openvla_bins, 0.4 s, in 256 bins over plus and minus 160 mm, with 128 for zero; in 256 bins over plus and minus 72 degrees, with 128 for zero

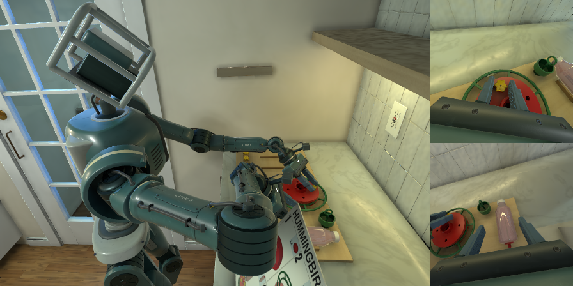R 239 208 716, 77 57 28, -7 51 -85, 72. L 372 162 927, 65 75 -11, -60 43 -67, 31. Base. Camera 687, -6 -86 -50

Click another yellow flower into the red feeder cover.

128 128 128 128 128 128 167 115 108 129 128 126 127 71 128 128 128
